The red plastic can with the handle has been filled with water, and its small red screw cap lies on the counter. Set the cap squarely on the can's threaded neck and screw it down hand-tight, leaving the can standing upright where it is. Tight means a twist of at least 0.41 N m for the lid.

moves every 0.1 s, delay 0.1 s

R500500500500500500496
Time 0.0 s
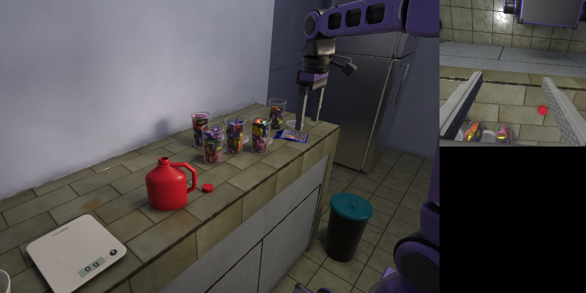C528 R561574425500600500431501428080e588506341

R492503502500495500500
R480508505500488500493
R467513507500482500500
R457517509500477500496
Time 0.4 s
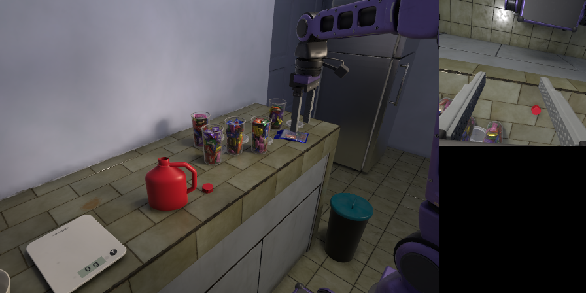C528 R555576426500600500440501420072e587506343

R450520512500474500500
R445524513500472500496
R444526513500470501500
R444527513500468501496
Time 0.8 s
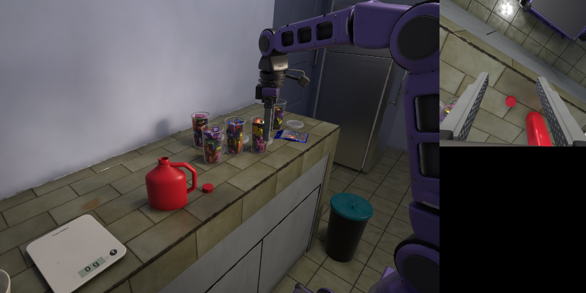C528 R533585432501600500477500403064e578510354

R446530512500468501500
R447532512501469501496
R449536512501469501500
R452540511500470501500
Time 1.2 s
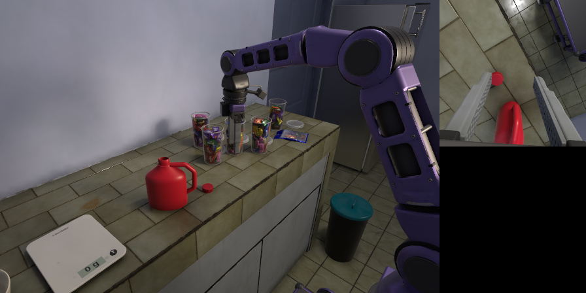C528 R509599437500600500525500403056e565519368

R459541510500473501500
R468541508501476501500
R479536505501480501500
R487531504501486500500
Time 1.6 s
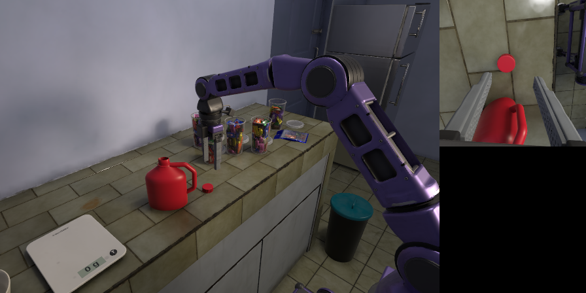C528 R493617441500600500561500421056e554532380

R493524502500492500500
R498516500500497501500
R500509501
R500504500
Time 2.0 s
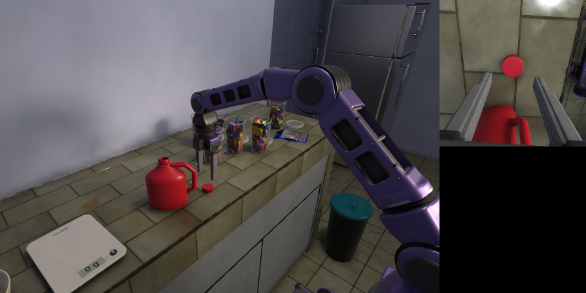C528 R490626442500600500569500428056e551537384

R500501500
hold
hold
R500505500
R501513501
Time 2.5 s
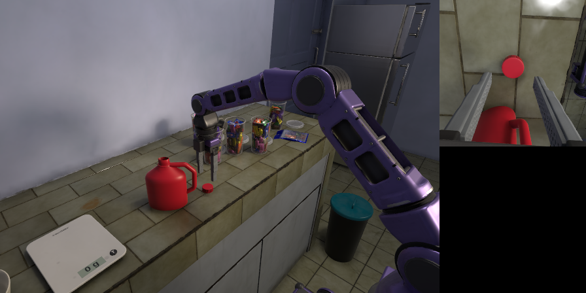C528 R490627442500600500569500428056e551537384

R502520501
R501522500500500500496
R500521499
R500517500500500500495
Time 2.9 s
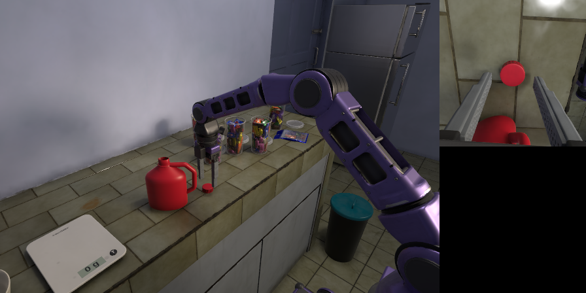C528 R490634442500600500569500428053e550539385

R500511500
R500507500
R500504500
hold
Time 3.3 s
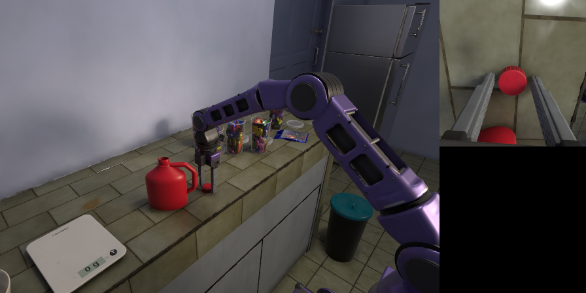C528 R490640442500600500569500428048e549541386

R500500500500500500460
R500500500500500500460
R500500500500500500463
hold
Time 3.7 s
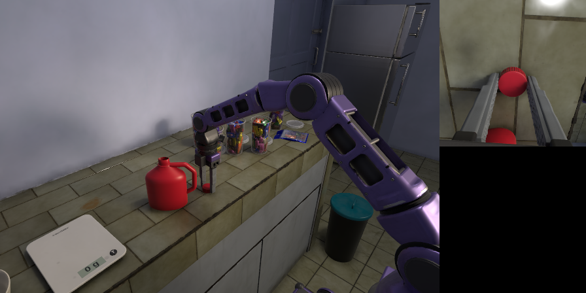C528 R490640442500600500569500428036e549542387

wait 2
R500487500500499500500
R500472500500497500500
R499460499500492500500
R497452499500486500500
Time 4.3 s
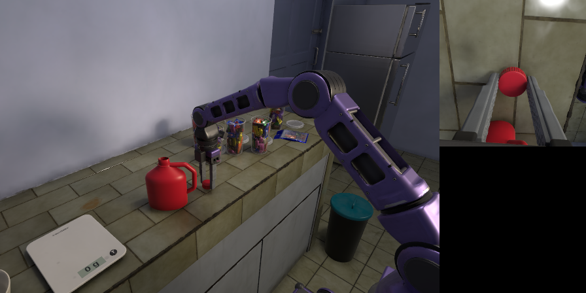C528 R490634442500600500571500429036e550539385

R495446497500482500500
R493442495500479500500
R488442493500476500500
R482445489500475500500
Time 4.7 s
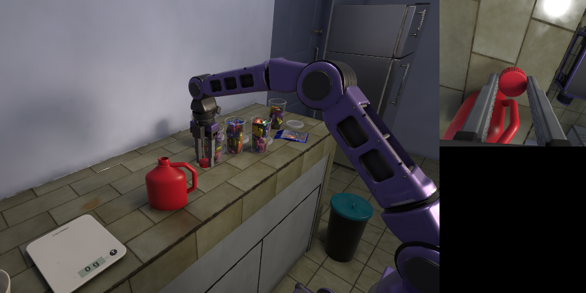C528 R488611441500600500587500450036e553534382

R472453483500475499500
R464462478500475499500
R460476476500474500500
R462489477500475500500
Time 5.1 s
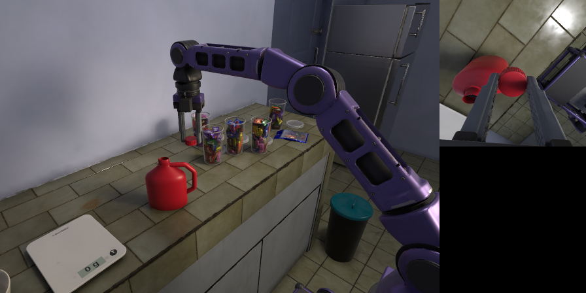C528 R477590434500600500599500486036e545538380

R468497481500478500500
R474502485500481500500
R481503489500484500500e468540493
R488504492500489500500e479527495
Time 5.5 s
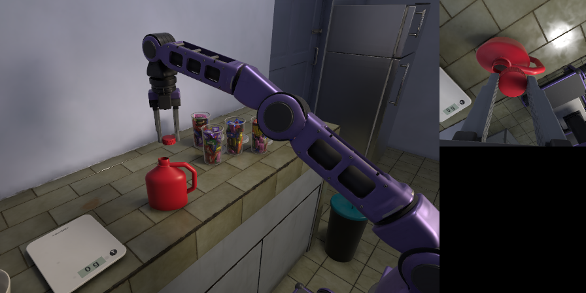C528 R463586426500600500598500520036e531551378

R495503495500494500500
hold
hold
hold
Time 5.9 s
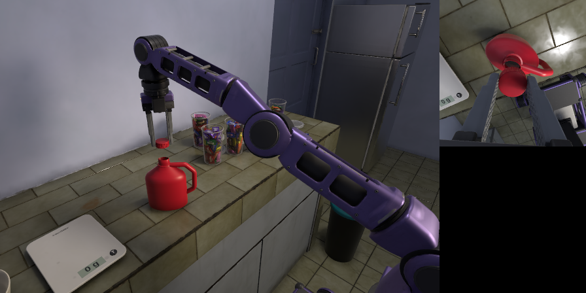C528 R460587423500600501595500531036e525558376

hold
hold
R499510502499500500500e508490503
R499521504e517479506
R500522503e517480504
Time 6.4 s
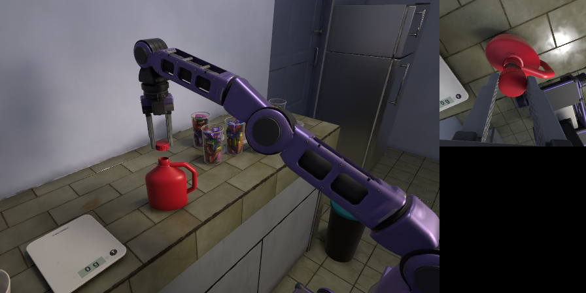C528 R459591424501600500595500531036e527556377

R500518500e513485503
R499514500
R500510501
R500508500
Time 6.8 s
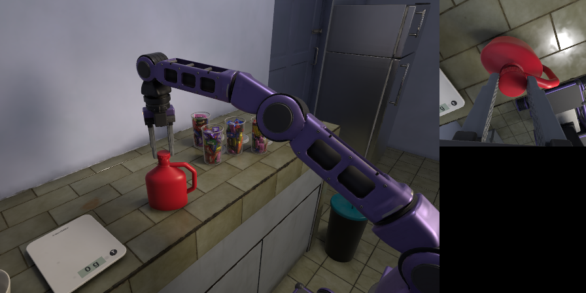C528 R459598425500600500595500531036e532550378

R500507499
R500506500
R500504500
hold
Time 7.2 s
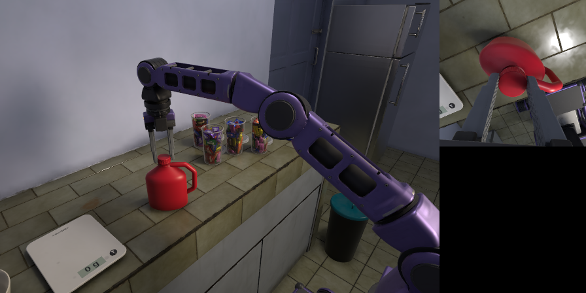C528 R459601424500600500595500531036e533549378

hold
R500503501500503500500
R500506501500519500500
R500508501500535500500
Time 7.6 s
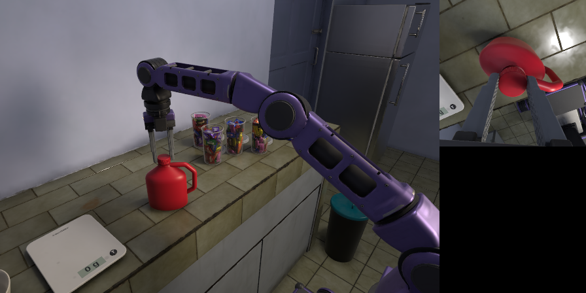C528 R459601424500600500597500526036e533549378

R500511501500544500500
R500514501500547500500
R500516501500548500500
R500518501500547499500
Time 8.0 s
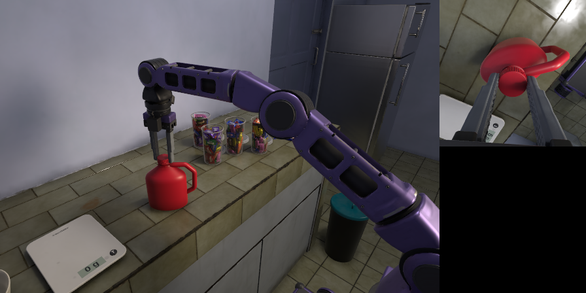C528 R459601424499600500592501461036e533548377

R500519501499548498500
R499519501499548498500
R499520501499548498500
R499520501499547499500
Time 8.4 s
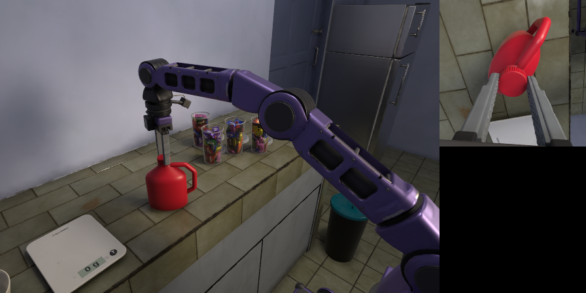C528 R459601424499600501544501410036e532547375

R499520501499548499500
R499520501498547498500
R499521501498547498500
R499521501498548498500
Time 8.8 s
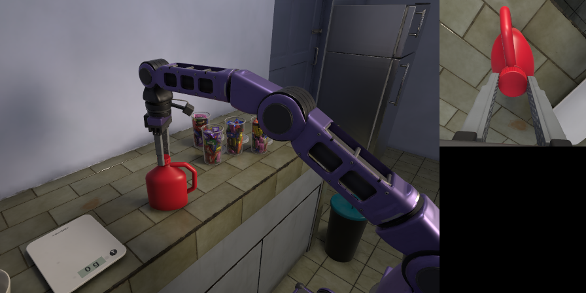C528 R460601424499600501475501403036e532546374

R499520502499548498500
R499521502499548498500
R499521502498548499500
R500520502498548499500
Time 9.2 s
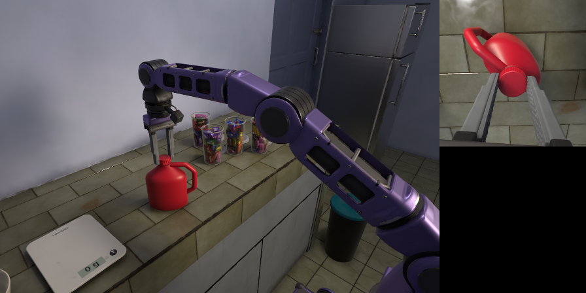C528 R459601424499600501417500444036e530546372

R500520502498547498500
R500521502498548498500
R500521502499548498500
R500521502499548498500
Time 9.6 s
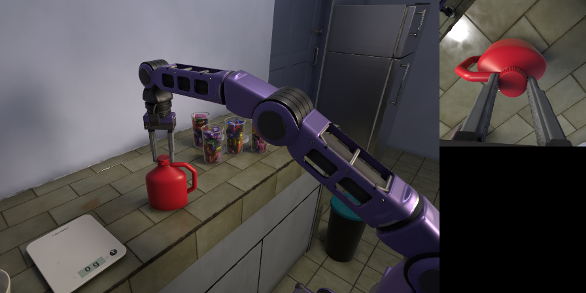C528 R459602424499600501401499512036e529546370

R500521502498546499500
R500521502498542498500
R501521502499537498500
R501521502499529498500
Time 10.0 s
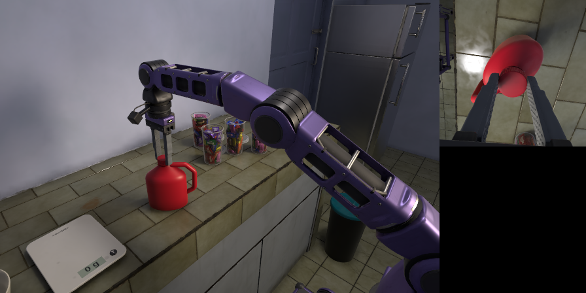C528 R459602424499600501429498570036e528547369

R501520502498521498500
R501521502499516498500
R501521502499511498500
R501521502499506498500
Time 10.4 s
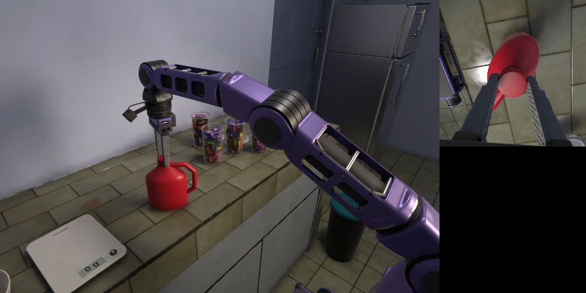C528 R459602424499600501450498587036e527547368

hold
hold
R501511502499501498500
R501504502499500498512
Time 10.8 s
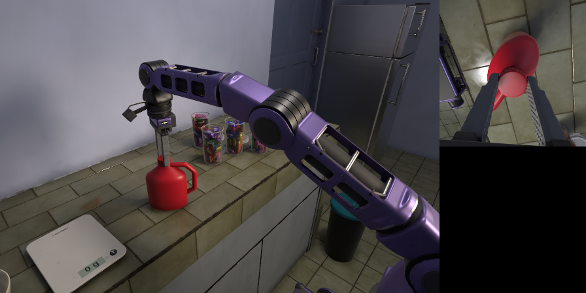C528 R459602424499600501452499588036e527547368

R501502501
hold
hold
hold
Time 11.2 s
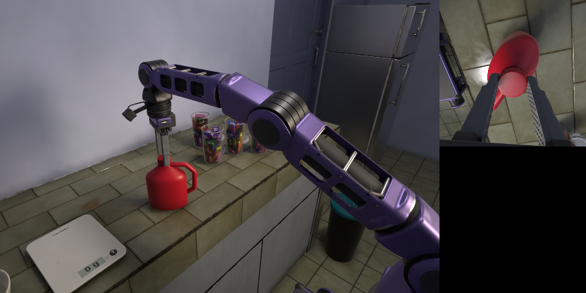C528 R459602424500600500452500588043e527548369

hold
R500498500500500500508
R499488500
R499477500
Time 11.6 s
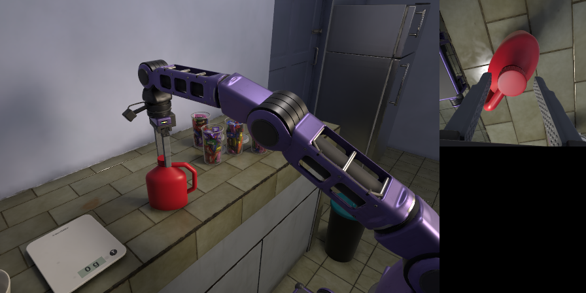C528 R459601424500600500452500588056e527548369

R500470500
R501472501e493535522
R501485500e494535520
R501498499e496517510
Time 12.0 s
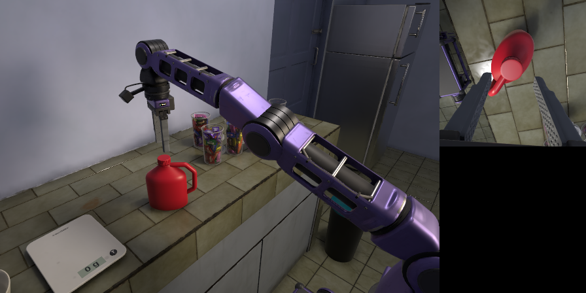C528 R459589425500600500452499588056e526556375

hold
hold
R500501500
R500499500e501495498
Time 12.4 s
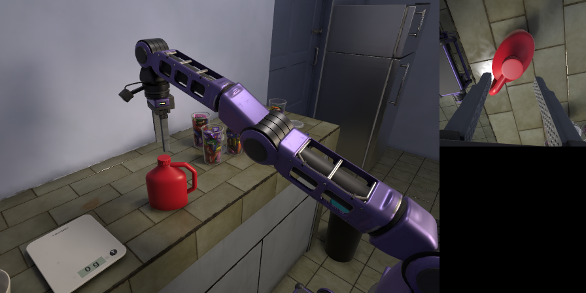C528 R460589424500600500452500588056e525561377

R503497498e506470485
R508495494e513453475
R511493491e515458478
R510494492e513470484
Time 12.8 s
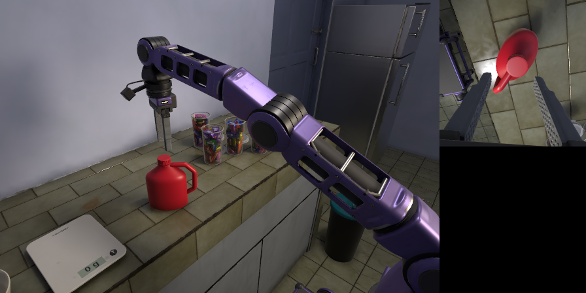C528 R462588423500600500452500588056e528550371

R512492491
R520486486
R527483482
R523485483
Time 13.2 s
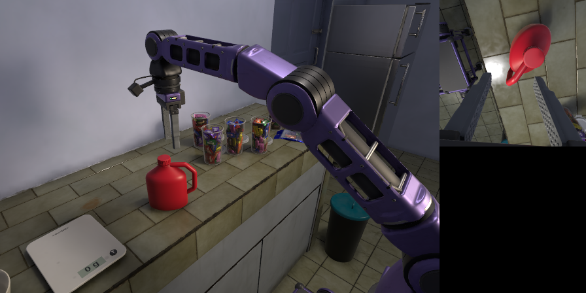C528 R469583417500600500452500588056e535535363

R515490489
R507496495
R503499499
hold
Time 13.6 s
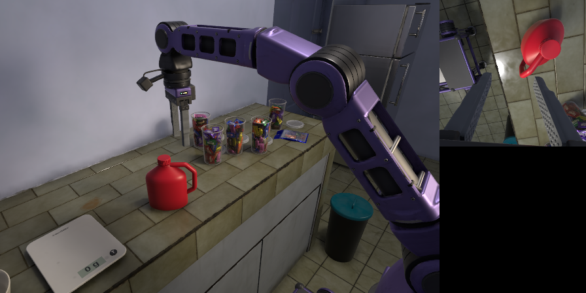C528 R475579413500600500452500588056e542526357

hold
hold
hold
hold
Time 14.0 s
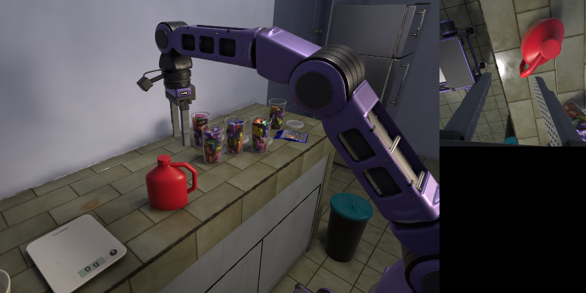C528 R475579413500600500452500588056e542526357

hold
hold
hold
hold
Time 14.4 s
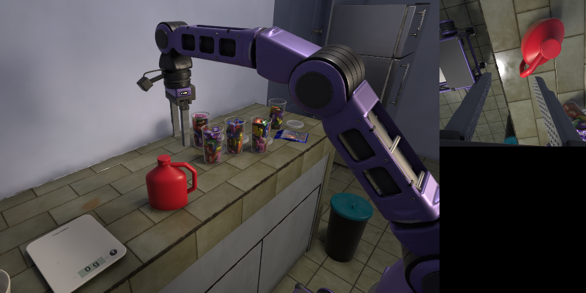C528 R475579413500600500452500588056e542526357

done
